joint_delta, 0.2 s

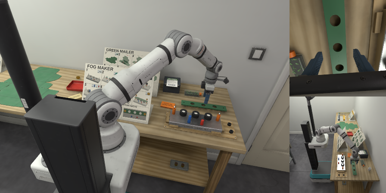R joints 42 59 67 0 55 48, 570 -454 75, -1 0 -100, -100 -1 1, 67. Torso joints 588. Base. Camera -433 -248 734, 81 15 -57, 20 -98 3

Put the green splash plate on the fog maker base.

R500509499500491499500 B500500500
